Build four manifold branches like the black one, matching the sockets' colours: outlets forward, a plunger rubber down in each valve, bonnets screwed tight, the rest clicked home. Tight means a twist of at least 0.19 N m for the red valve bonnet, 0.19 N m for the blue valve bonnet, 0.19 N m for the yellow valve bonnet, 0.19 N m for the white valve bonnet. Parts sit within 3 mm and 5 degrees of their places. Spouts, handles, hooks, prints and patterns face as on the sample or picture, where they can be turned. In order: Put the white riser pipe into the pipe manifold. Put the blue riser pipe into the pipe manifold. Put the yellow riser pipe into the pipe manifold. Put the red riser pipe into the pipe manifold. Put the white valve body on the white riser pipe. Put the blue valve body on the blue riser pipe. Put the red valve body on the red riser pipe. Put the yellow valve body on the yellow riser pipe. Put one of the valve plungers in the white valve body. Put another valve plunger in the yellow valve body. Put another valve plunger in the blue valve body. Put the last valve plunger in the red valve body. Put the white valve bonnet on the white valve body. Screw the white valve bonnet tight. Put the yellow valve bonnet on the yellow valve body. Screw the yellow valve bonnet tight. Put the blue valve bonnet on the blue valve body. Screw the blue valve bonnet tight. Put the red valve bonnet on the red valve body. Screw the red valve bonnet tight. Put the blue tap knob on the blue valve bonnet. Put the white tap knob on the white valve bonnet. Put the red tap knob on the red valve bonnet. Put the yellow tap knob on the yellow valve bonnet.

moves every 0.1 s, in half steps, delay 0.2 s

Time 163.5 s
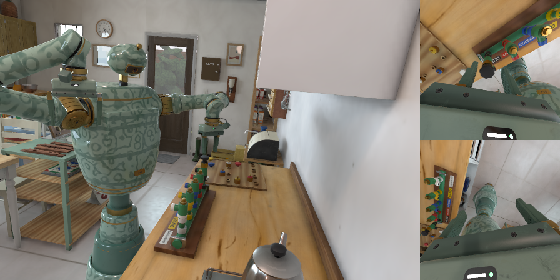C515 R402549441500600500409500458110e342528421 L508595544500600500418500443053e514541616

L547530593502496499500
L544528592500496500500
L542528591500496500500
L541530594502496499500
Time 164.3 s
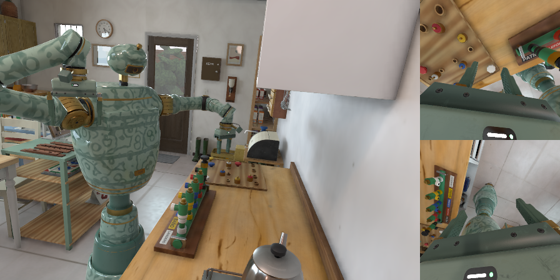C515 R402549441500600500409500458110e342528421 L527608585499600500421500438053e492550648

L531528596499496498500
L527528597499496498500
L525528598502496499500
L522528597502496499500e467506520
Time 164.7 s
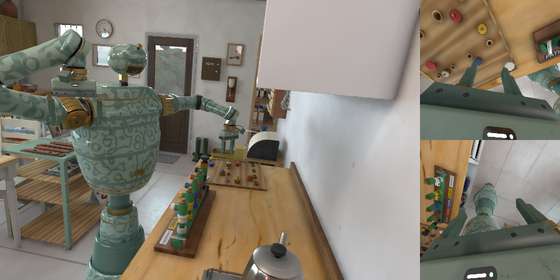C515 R402549441500600500409500458110e342528421 L533615606500600500423500436053e481551656

L520526596500496500500e467508520
L517526599500496500500e472506516
L515528600501494497500e477504514
L514530598e484504509
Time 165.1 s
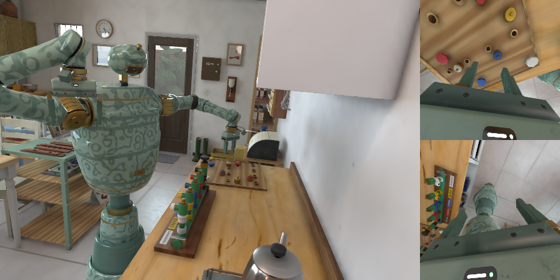C515 R402549441500600500409500458110e342528421 L538621628499600500425499434053e474552659

L516530597500496500500e493506505
Re500500500 L516540591500496500500e502510499
L515554583502496499500
L511560563
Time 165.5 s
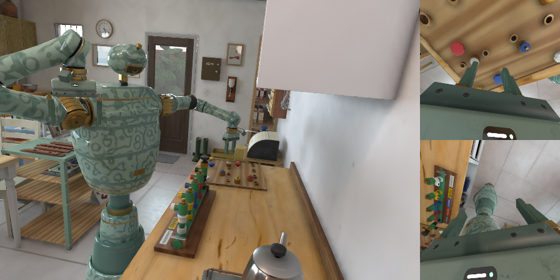C515 R402549441500600500409500458110e342528421 L541629650499600500427499431053e473553660

L507558534501498497500
L505540513
L502518504
hold
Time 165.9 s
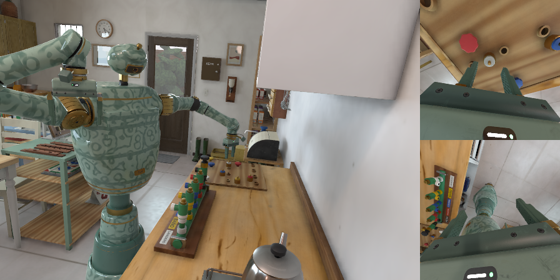C515 R402549441500600500409500458110e342528420 L542641659500600501429500430053e477554658

hold
hold
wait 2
L498500496
hold
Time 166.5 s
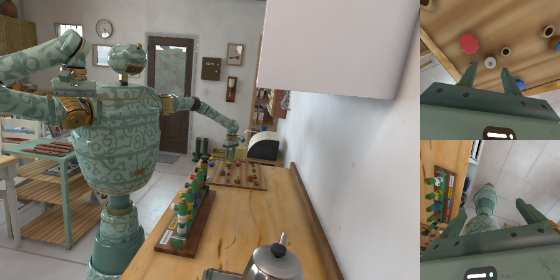C515 R402549441500600500409500458110e342528420 L542641659500600501429501430053e477554658

hold
hold
L500516500
L502536499
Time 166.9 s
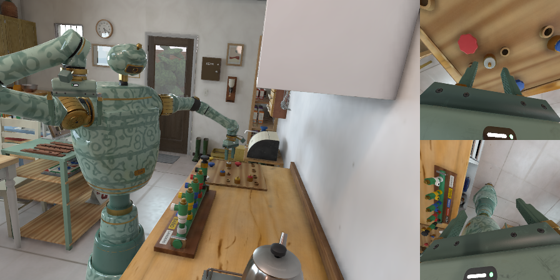C515 R402549441500600500409500458110e342528421 L542641659500600501428501430053e477554658

L502544499
L500542500
L499530503
L499518503
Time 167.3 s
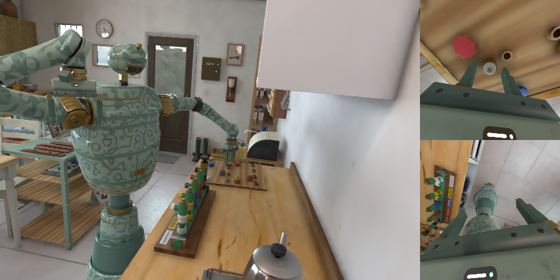C515 R402549441500600500409500458110e342528420 L542650659500600501428501430053e483555655

L500510500
hold
L499500498
L499500498500500500460
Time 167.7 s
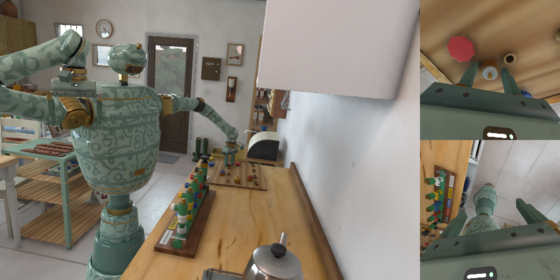C515 R402549441500600500409500458110e342528420 L543653659500600501428501430053e484555654

L500500500501500502460
L500500500501500502465e506494498
Le506494498
hold
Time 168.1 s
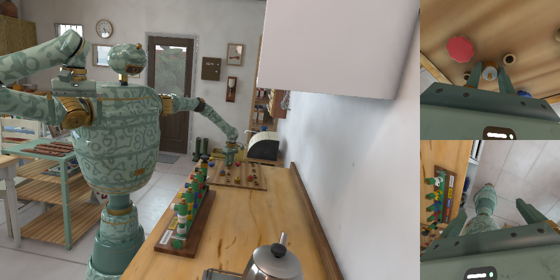C515 R402549441500600500409500458110e342528420 L543653659499600501428500430036e485554653

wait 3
L498500501
L499500503
hold
L499500503
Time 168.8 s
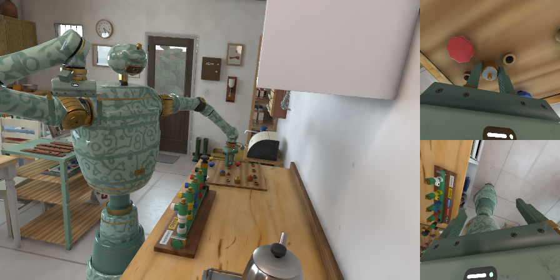C515 R402549441500600500409500458110e342528421 L542653659500600501428500430036e485554653

hold
hold
L498476501
L498454494500498500500
L494456464499494498500
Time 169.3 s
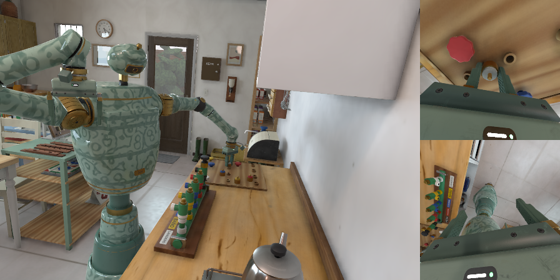C515 R402549441500600500409500458110e342528420 L542651659499600501428500430036e484554654

L489470431500492500500
L486476408498490501500
L482478399498486501500
L480476394498486501500
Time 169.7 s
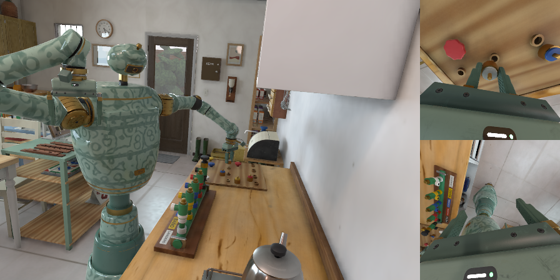C515 R402549441500600500409500458110e342528421 L540644646500600501433501426036e479552657

L480476394498486501500
L482476393498486501500
L483476395500486500500
L483476395500486500500
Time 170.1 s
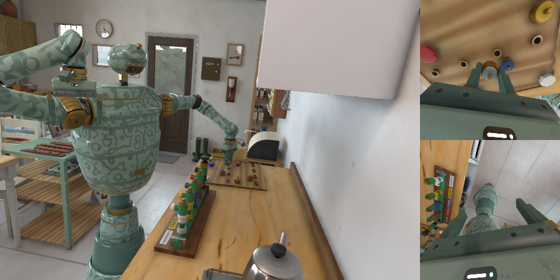C515 R402549441500600500409500458110e342528421 L536639623500600500441501419036e481551656

L483476395498486501500
L483476395498486501500
L481476395498486501500
L479476396500486500500
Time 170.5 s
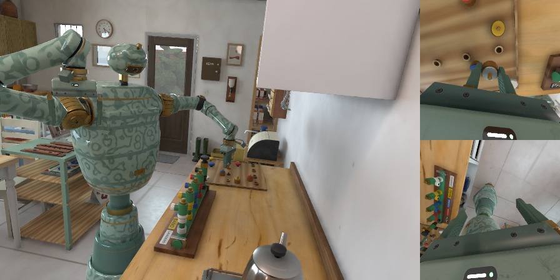C515 R402549441500600500409500458110e342528421 L533633599501600500450501413036e489552651

L479474396500486500500
L477474397498486501500e554500443
L475476398499486503500
L475474398500486500500
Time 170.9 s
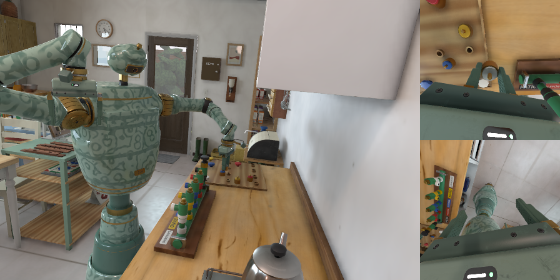C515 R402549441500600500409500458110e342528421 L528628576500600500460500408036e500553640

L471476397500486500500
L471474397498486501500
L470474400498486501500
L469474398500486500500
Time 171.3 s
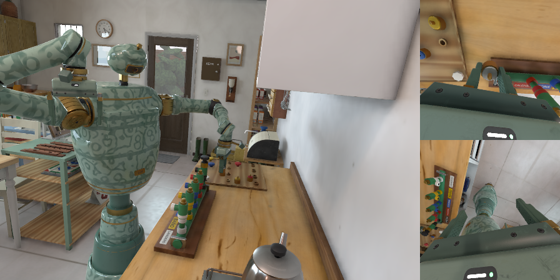C515 R402549441500600500409500458110e342528421 L523623553500600501470501405036e512552623

L467476399500486500500
L465476400498486501500e522478402
L464476402498486501500
L462474401497486499500
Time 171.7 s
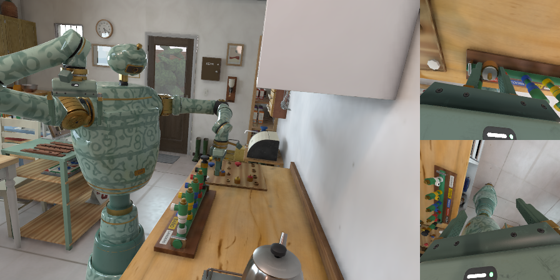C515 R402549441500600500409500458110e342528421 L516618531500600501480501402036e519549601

L460474402497486499500
L460474402500486500500
L460474402500486500500
L458476403498488501500
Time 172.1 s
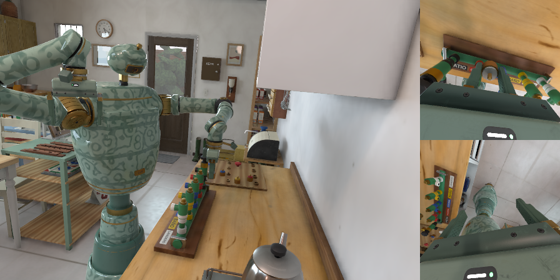C515 R402549441500600500409500458110e342528421 L507612509500600501491501400036e519544578

L458476403498488501500
L458474403497486499500
L459474405497486499500
L460476404498486501500
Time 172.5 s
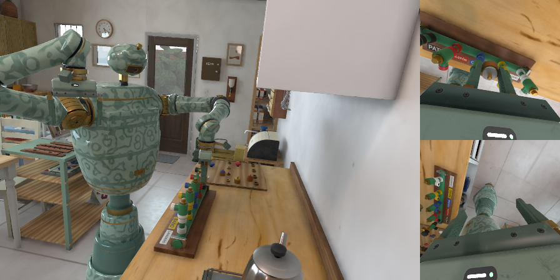C515 R402549441500600500409500458110e342528421 L498607487500600501501501400036e512540556

L460476402498486501500
L460480402497486499500
L462488408499486498500
L471512430499490498500
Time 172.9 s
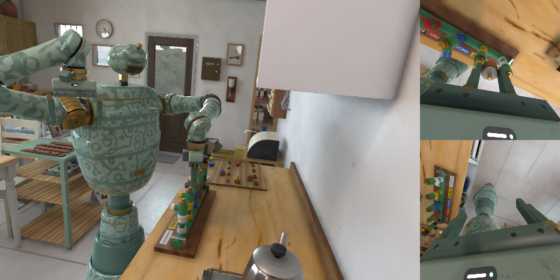C515 R402549441500600500409500458110e342528421 L489602465500600501512501401036e498538536

L483530457497494499500
L497524482
hold
hold
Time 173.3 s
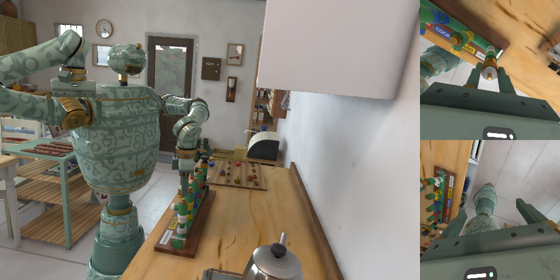C515 R402549441500600500409500458110e342528421 L484606454501600500518500402036e488543526

hold
L500514500
L503530501
L501530502
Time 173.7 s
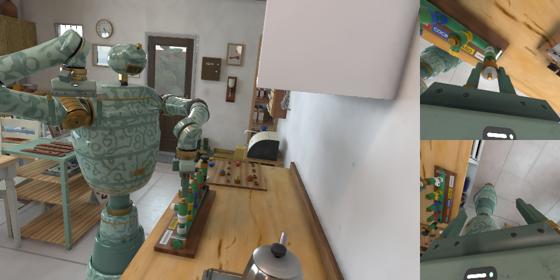C515 R402549441500600500409500458110e342528421 L485608454501600500518500402036e488544526

L501522502500498500500
hold
L500504500
hold
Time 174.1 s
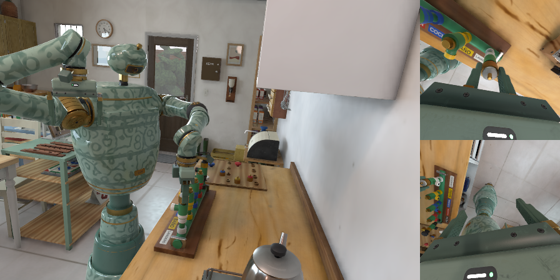C515 R402549441500600500409500458110e342528420 L485612454501600500519500402036e488547526

hold
L500504500500546500500
L500504500500592500500
L500504500501606502500
L501504502501608502500
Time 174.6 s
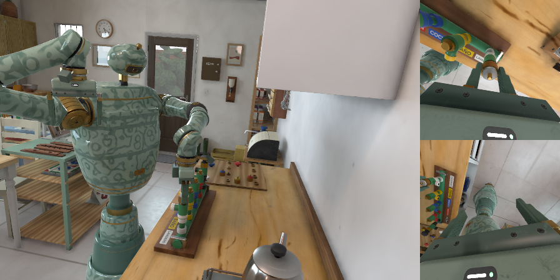C515 R402549441500600500409500458110e342528420 L485612454501600500495500400036e488549526

L501504502500608500500
L501504502500608500500
L501504502500608500500
L502504504500608500500
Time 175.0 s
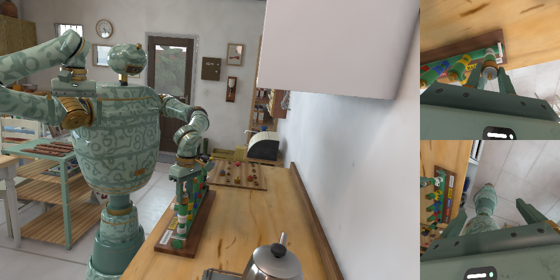C515 R402549441500600500409500458110e342528420 L485612454501600500424500435036e489553526

L502504504502608499500
L503504503502608499500
L503504503500608500500e500510500
L504502505502608499500
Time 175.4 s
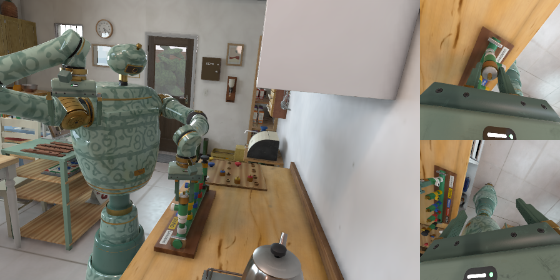C515 R402549441500600500409500458110e342528420 L484612454500600500401500511036e488557526

L506502504502608499500
L506502504502608499500
L506502504500608500500
L507502501500610500500
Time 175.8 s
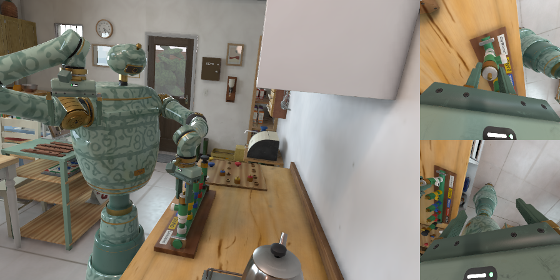C515 R402549441500600500409500458110e342528421 L484612454500600500440500580036e488560526

L507502501501610497500
L507502501499608498500
L507502501500606500500
L509502501499608498500
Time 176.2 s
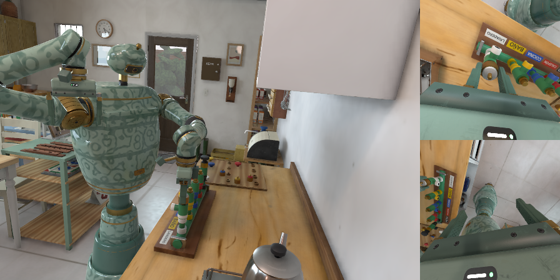C515 R402549441500600500409500458110e342528421 L484612454500600500518500598036e487563526

L508502499499608498500
L508502499499608498500
L506502500499608498500
L506502498499608498500e498504501
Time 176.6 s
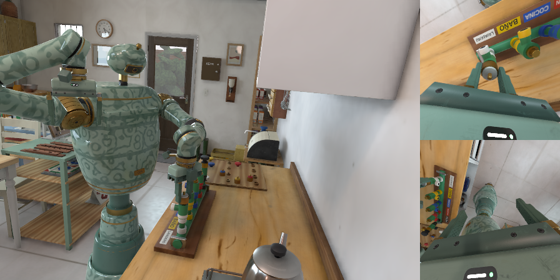C515 R402549442500600500409500458110e342528421 L484613455500600500584500554036e486566526

L506502498499608498500
L506502498497602499500
L506502498500562500500
L504502498499522498500
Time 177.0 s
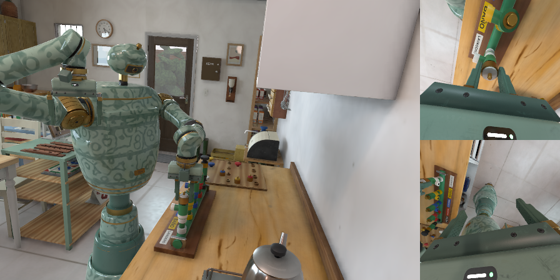C515 R402549442500600500409500458110e342528420 L484613455500600501597500477036e485567526

hold
hold
L504502498500500500510
hold
